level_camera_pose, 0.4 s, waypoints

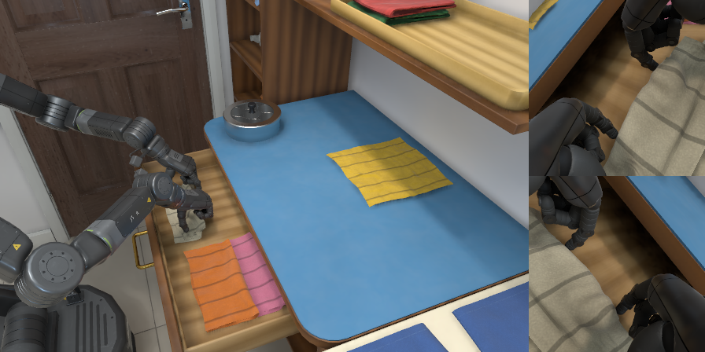R -209 798 842, 2 100 2, 72 -3 69, 43, tips 15 7 124, 15 87 126, 6 43 74, -10 40 66, -22 39 60. L -262 799 975, 2 100 0, -99 2 11, 42, tips 15 -7 124, 15 -86 126, 6 -43 74, -10 -40 66, -21 -39 60. Base. Camera 1470, -2 61 79, 100 3 0
R448699460502600502572497569043t500500500i500500500m500500500r500500500l500500500 L434700494502600500401502511042t500500500i500500500m500500500r500500500l500500500 B500500500

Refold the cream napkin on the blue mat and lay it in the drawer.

R448700461502600502572497569043r500499500 L434700494502600500401502511043t500501500m500500499r499500500
